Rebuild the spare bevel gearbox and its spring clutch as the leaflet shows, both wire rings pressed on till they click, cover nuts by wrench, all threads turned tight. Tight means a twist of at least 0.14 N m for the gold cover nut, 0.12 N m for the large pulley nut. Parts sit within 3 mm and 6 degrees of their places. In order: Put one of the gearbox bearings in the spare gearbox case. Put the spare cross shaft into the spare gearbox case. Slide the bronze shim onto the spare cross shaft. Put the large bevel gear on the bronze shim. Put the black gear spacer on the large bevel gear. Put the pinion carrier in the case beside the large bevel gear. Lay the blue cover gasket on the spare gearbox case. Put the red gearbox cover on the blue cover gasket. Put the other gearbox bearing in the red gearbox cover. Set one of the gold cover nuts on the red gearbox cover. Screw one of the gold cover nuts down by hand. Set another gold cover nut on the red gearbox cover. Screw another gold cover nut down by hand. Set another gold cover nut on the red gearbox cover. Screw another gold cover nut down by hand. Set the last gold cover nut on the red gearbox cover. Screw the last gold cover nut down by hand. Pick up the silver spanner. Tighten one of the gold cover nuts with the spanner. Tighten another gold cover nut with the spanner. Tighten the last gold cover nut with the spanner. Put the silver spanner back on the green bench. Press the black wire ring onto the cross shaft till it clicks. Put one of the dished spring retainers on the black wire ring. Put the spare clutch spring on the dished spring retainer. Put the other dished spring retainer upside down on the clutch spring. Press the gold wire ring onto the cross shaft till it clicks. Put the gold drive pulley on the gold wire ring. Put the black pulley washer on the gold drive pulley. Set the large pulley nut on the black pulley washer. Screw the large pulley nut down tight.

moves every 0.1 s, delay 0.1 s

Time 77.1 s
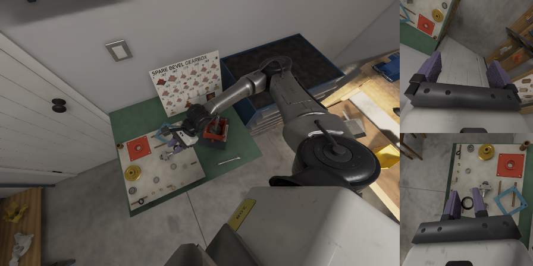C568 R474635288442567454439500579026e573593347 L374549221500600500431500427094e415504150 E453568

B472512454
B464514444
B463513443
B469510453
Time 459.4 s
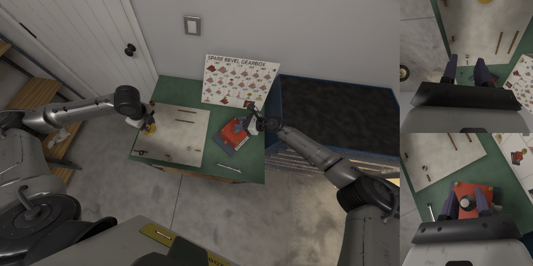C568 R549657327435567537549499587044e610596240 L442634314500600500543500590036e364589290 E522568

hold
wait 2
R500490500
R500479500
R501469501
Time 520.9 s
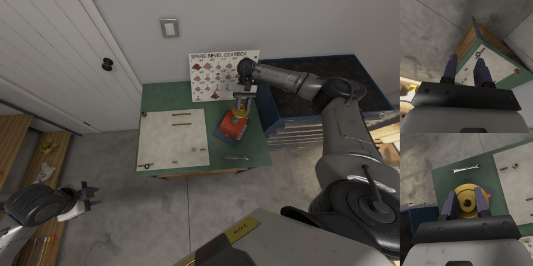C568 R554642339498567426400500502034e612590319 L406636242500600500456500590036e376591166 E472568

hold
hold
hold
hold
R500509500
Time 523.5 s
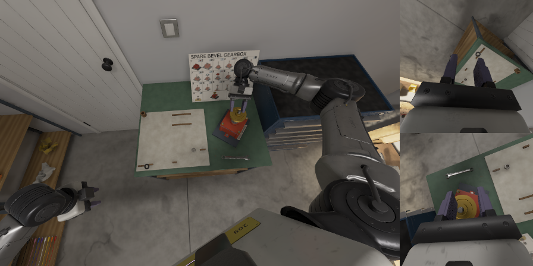C568 R542640333491569428401500513044e610591319 L406636242500600500456500590036e376591166 E472568

R448510475503513500500
R448510475503513500500
R448510476503513501500
R448511476503514501500
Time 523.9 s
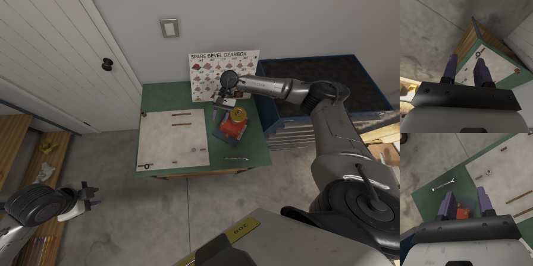C568 R520644323478572434405500531044e604596321 L406636242500600500456500590036e376591166 E472568

R449512476503514501500
R449513475503513500500e474512505
R448514476503513500500
R448514477503513500500
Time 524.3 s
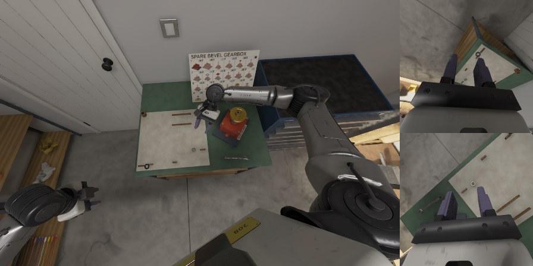C568 R499649313467575442412498548044e593601323 L406636242500600500456500590036e376591166 E472568

R450515476503513500500
R450516476503513500500
R450517477503513500500
R450518477503513500500
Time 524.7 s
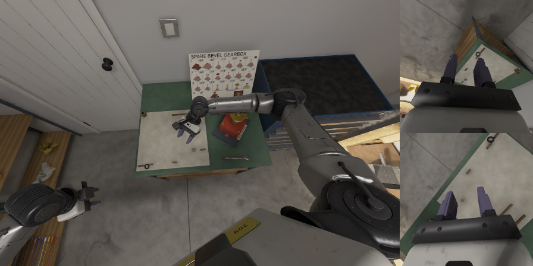C568 R478655303457577452423496563044e579608323 L406636242500600500456500590036e376591166 E472568

R451519477503513499500
R451520477503512499500
R451520478503512499500
R452521478503513499500
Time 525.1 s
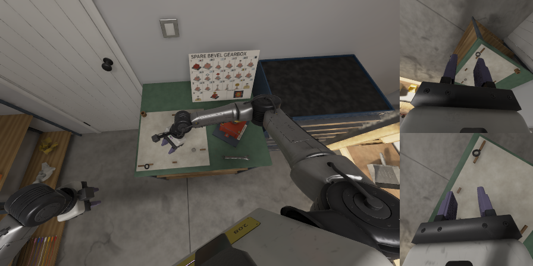C568 R458663293451579463435495576044e561614320 L406636242500600500456500590036e376591166 E472568

R452521478503513499500
R452522477503513499500e453514479
R452522477503512499500
R453522478503512499500
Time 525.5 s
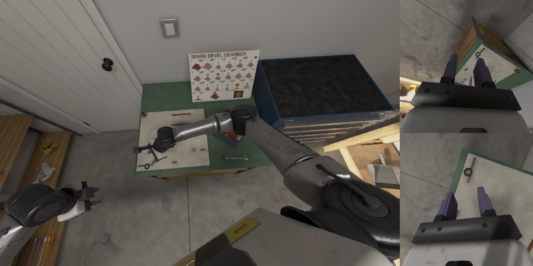C568 R438672284447581475449493586044e542620311 L406636242500600500456500590036e376591166 E472568

R454522479503512499500
R459522481503511499500
R467521485502509499500
R482522493502506499500
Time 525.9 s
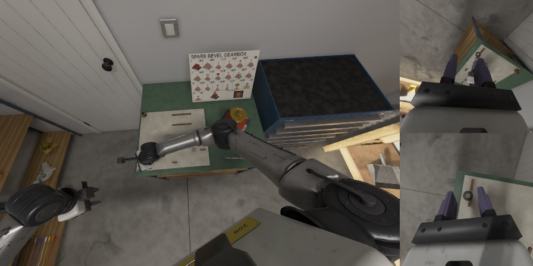C568 R421680276445582485463492592044e525626298 L406636242500600500456500590036e376591166 E472568

R495521499
R501515502
R501506501
hold
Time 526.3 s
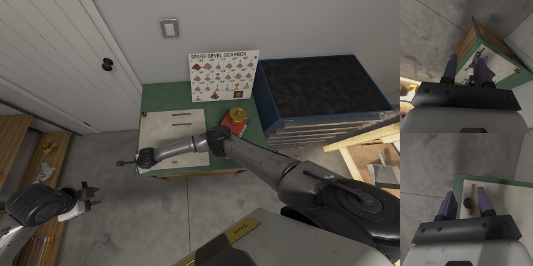C568 R420686276445583487465491593044e523627295 L406636242500600500456500590036e376591166 E472568

hold
hold
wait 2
R502509501500500499500
R504517502501500498500
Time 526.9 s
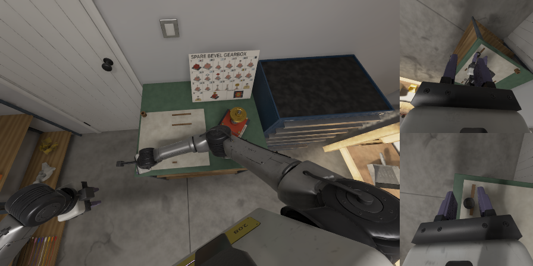C568 R420687276445583488465491593044e523628294 L406636242500600500456500590036e376591166 E472568

R505520502
R504517502
R504515503501501500500
R503512503
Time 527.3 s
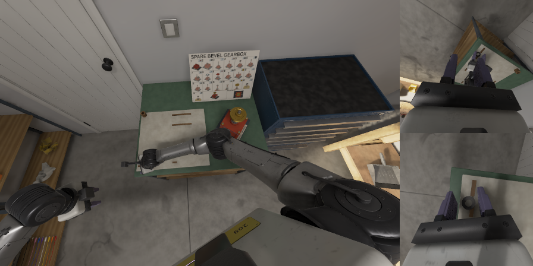C568 R422695277446584489465490593044e523630292 L406636242500600500456500590036e376591166 E472568

R501507501
R500503501
hold
R501500500500500500480
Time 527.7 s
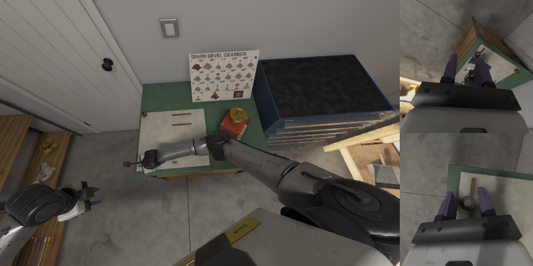C568 R422697277446584489465490593044e523631291 L406636242500600500456500590036e376591166 E472568

hold
R500500500
hold
hold
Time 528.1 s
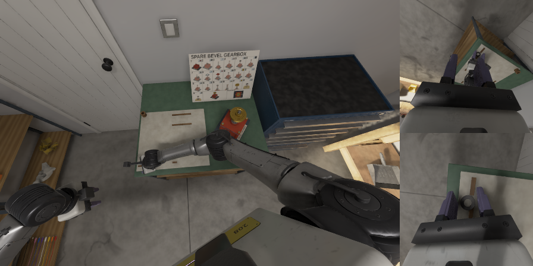C568 R422697277446584489465490593032e523631291 L406636242500600500456500590036e376591166 E472568

hold
hold
hold
R500487499500499500490
R503474500499498500500
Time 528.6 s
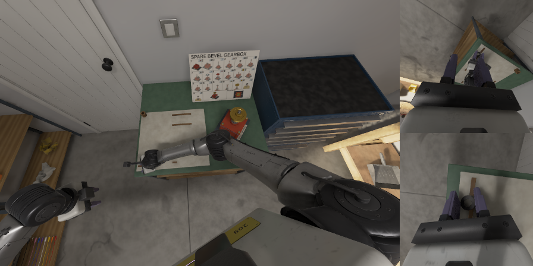C568 R422695277446584489465490593031e524630292 L406636242500600500456500590036e376591166 E472568

R518469508499495500500
R534472516498493501500
R545475521497491502500
R547476522497490502500
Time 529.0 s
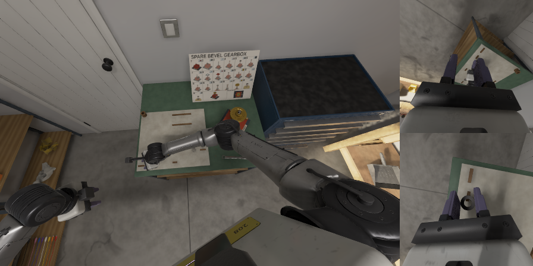C568 R434683283446583483457491590031e537626305 L406636242500600500456500590036e376591166 E472568

R546476522497490502500
R546475523497490501500e546478530
R548476523497490501500
R548476523497490502500
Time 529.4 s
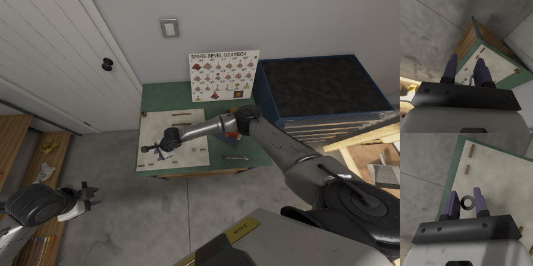C568 R453673292448581472445493583031e556618317 L406636242500600500456500590036e376591166 E472568

R548477522497490502500
R548477523497490501500
R548478523497490501500
R548479523497489502500
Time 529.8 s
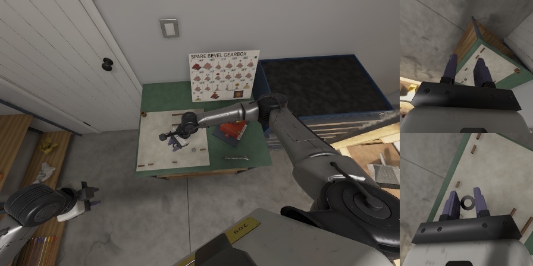C568 R473663301450578462434494575031e576610322 L406636242500600500456500590036e376591166 E472568

R549481523497489501500
R549482524497490501500
R550482524496490501500
R550483524496490501500
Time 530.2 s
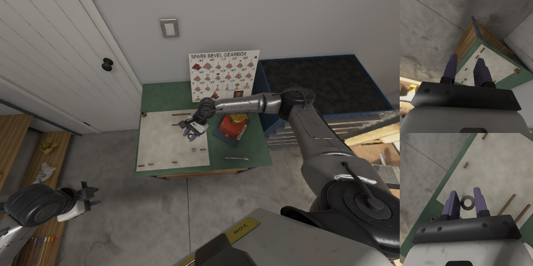C568 R494655311455576452424496565031e593603322 L406636242500600500456500590036e376591166 E472568

R551484525497489501500
R551485525497489501500
R551486524496490500500e526483495
R551487524496490500500e524482495
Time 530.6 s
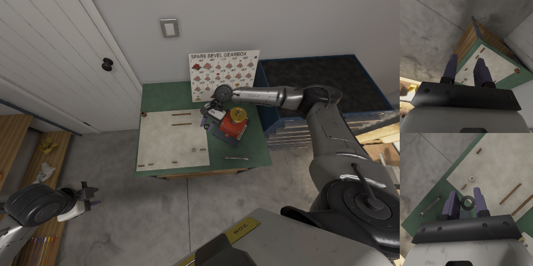C568 R515649321462573443415498553031e607597320 L406636242500600500456500590036e376591166 E472568

R551487525497489501500
R552488526497489501500
R552488525497489500500
R551489525497490500500
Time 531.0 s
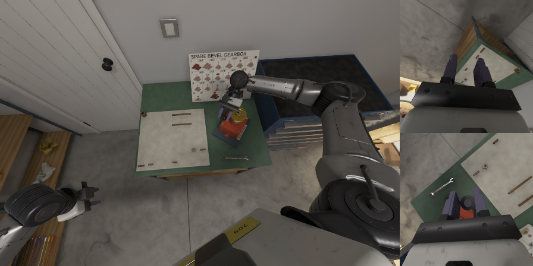C568 R536643331471570434408499540031e615591317 L406636242500600500456500590036e376591166 E472568

R547491523497491500500
R541495519497492500500
R526505513498494500500
R512514507
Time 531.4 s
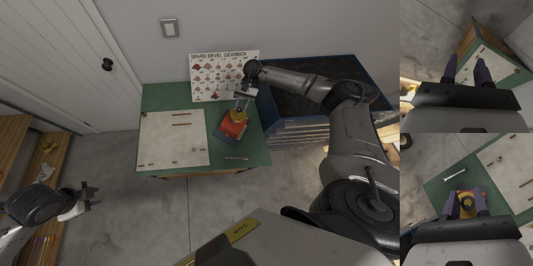C568 R552641339478567429404500529031e618589316 L406636242500600500456500590036e376591166 E472568

R503513502
R501506500
hold
hold
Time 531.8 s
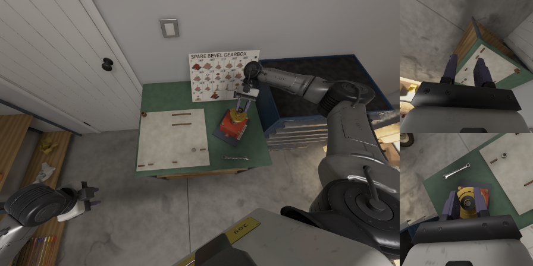C568 R553645340479567429404500529031e617590316 L406636242500600500456500590036e376591166 E472568

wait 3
R500502500
R500505500501500499500
R500507500
R500507500
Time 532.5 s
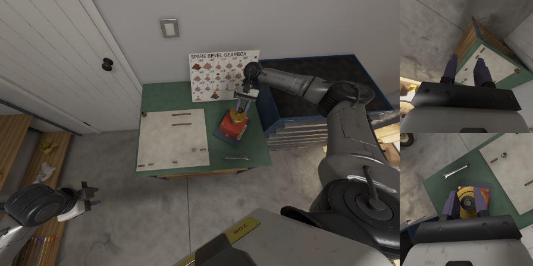C568 R553646340479568429404501529031e617591316 L406636242500600500456500590036e376591166 E472568

hold
hold
hold
R500504500
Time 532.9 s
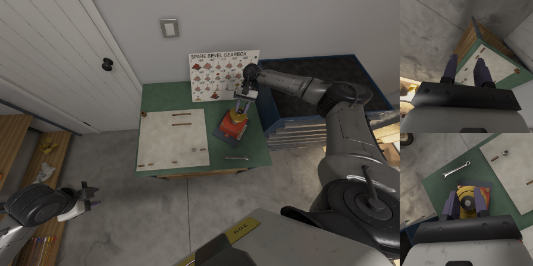C568 R553647340479568429404501529031e617591316 L406636242500600500456500590036e376591166 E472568

R500508500
R500507500
hold
hold
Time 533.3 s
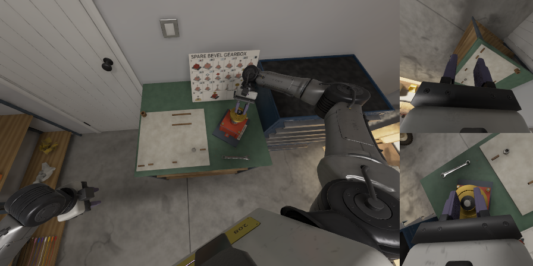C568 R553650340479568429404501529031e616592316 L406636242500600500456500590036e376591166 E472568

hold
R500500500500500500510
R500500500
hold
hold
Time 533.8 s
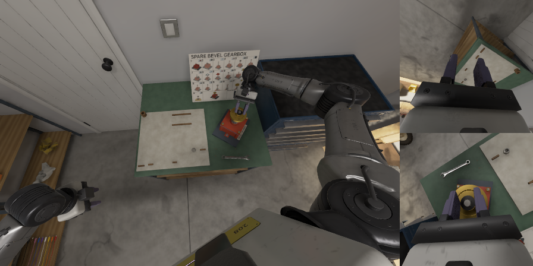C568 R553650340479568430404501529031e616592316 L406636242500600500456500590036e376591166 E472568

hold
hold
hold
hold
R500486500
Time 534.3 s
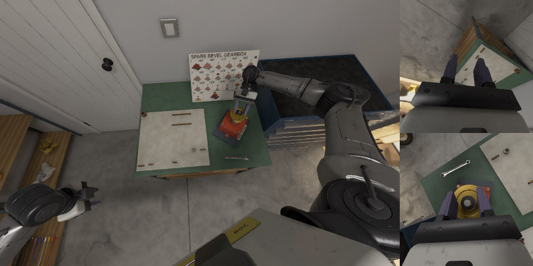C568 R553650340479568430404501529041e616592316 L406636242500600500456500590036e376591166 E472568

R498472499501500500500
R490469495504503499500e509484499
R480478489507506497496e507487499
R467497481510510494500e502495500
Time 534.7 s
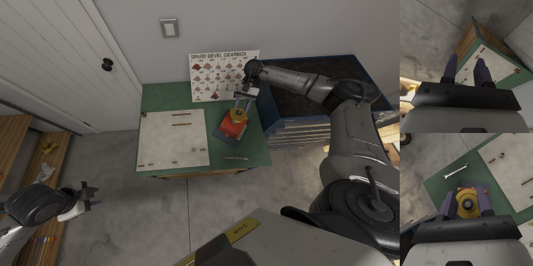C568 R549639337478572434405501533041e619587315 L406636242500600500456500590036e376591166 E472568

R459516477513513493500e496503502
R455527474515514493500e491507504
R456529475516514492500
R457530475515514492500
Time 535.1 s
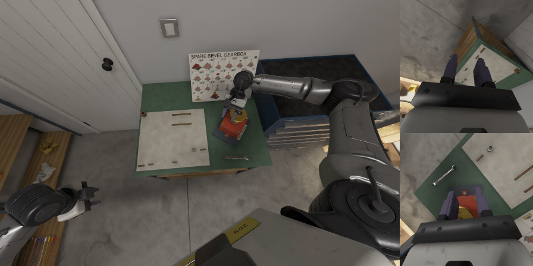C568 R532648327477586455414503550037e616589317 L406636242500600500456500590036e376591166 E472568

R458532476514513492500
R460535476513513491500
R461537477512513491500
R463538477511512491500
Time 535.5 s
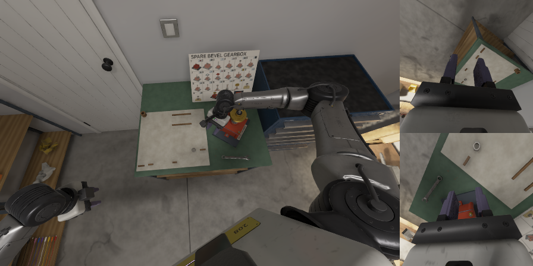C568 R515663317482595476425502566037e602598321 L406636242500600500456500590036e376591166 E472568

R464538478510512490500
R465539478510512490500
R466539479510512490500
R471536481509510491500
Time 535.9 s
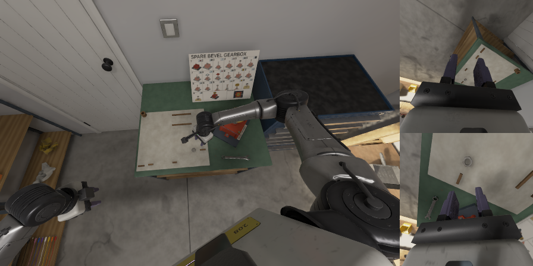C568 R500679308493599492437502578037e581611321 L406636242500600500456500590036e376591166 E472568

R477531485507508493500
R487527491504505496500
R495523497502502498500
R500514500
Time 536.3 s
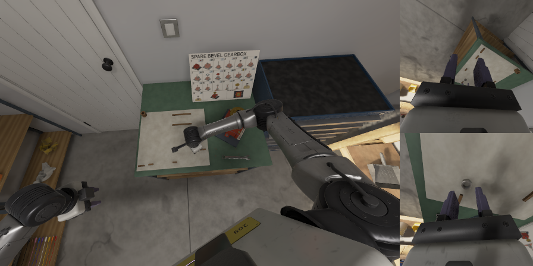C568 R494691304500600499444501583037e570618318 L406636242500600500456500590036e376591166 E472568

R500505500
hold
hold
hold
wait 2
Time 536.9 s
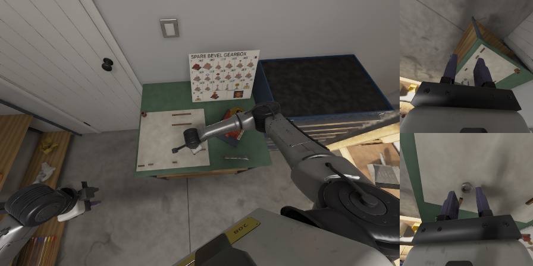C568 R494692304500600500444501583037e569619317 L406636242500600500456500590036e376591166 E472568

R499508500
R499517500500499500500
R499520499
R500517499501499500500
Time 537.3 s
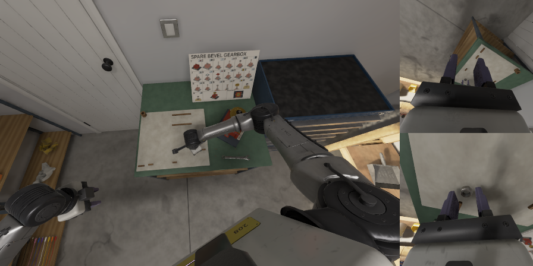C568 R493697304500600499443501582037e568621316 L406636242500600500456500590036e376591166 E472568

R500510500
hold
hold
R500500500500500500479
hold
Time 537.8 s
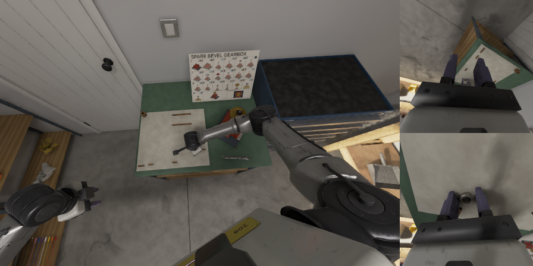C568 R493700304500600500442500582037e568622315 L406636242500600500456500590036e376591166 E472568

hold
hold
hold
hold
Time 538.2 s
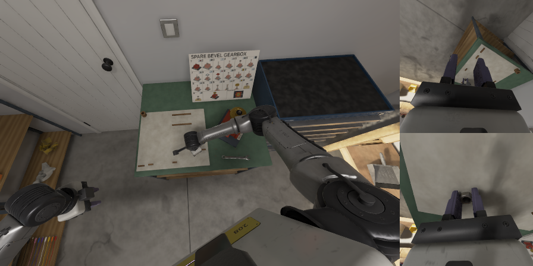C568 R493700304500600500442500582023e568622315 L406636242500600500456500590036e376591166 E472568

hold
R500500500500500500490
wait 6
R502487501
R505473503500502500500
R514464510500507500500
R523462516499512500500e529478513
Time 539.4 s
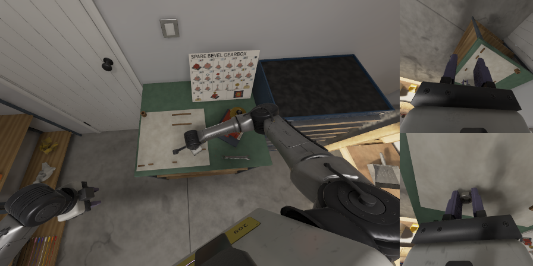C568 R495693305500600500444500583023e572618318 L406636242500600500456500590036e376591166 E472568

R530461520499515500500e536475512
R533461521500516500500
R534462521500517500500
R534463521500517499500
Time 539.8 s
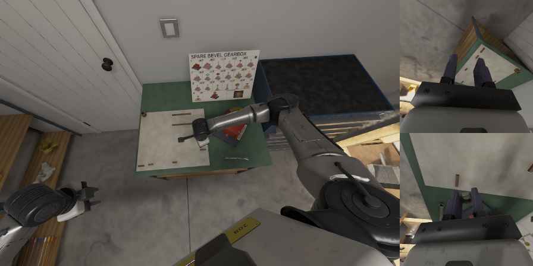C568 R507676313500600500463500593023e588608321 L406636242500600500456500590036e376591166 E472568

R534463523500517499500
R535464524500517500500
R536466523500518500500
R538468524500519500500
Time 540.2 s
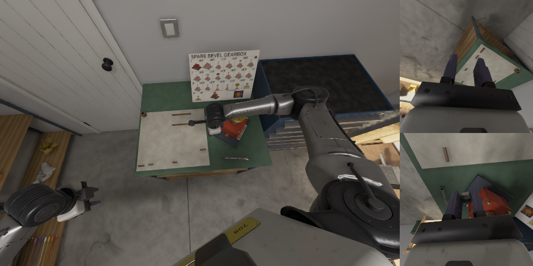C568 R522661322500600500488500599023e604598320 L406636242500600500456500590036e376591166 E472568

R538470525499519500500
R539471525499519500500
R540473526500520499500
R541476526500520499500
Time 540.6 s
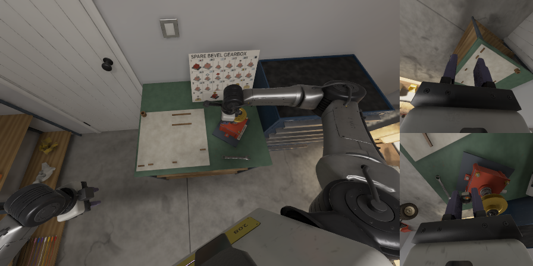C568 R538648332500600500516500599023e618588316 L406636242500600500456500590036e376591166 E472568

R538479524500519500500
R533485520500516500500
R521499513500511500500
R510511507e503497498
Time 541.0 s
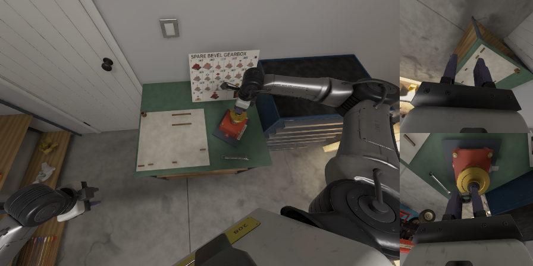C568 R553641342500600500540500592023e627583310 L406636242500600500456500590036e376591166 E472568

R503511502
R501504501501501500500
hold
hold
